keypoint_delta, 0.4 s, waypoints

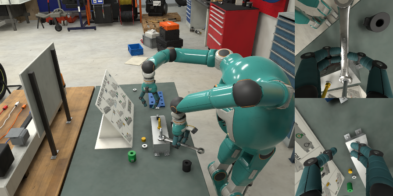R -12 727 1210, 0 100 -1, 95 0 -32, 34, tips 0 -26 145, 12 25 147, -12 25 147. L 130 762 901, 8 99 12, -57 15 -81, 13, tips 0 16 130, 12 -14 131, -12 -13 132. Base. Camera 830, -2 49 87, 100 4 0

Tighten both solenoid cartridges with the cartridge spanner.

R500500499504501499495501502t500500500i500500500m500499500 L503500502506497510489501491t500488492i500516490m500511494 B500500500
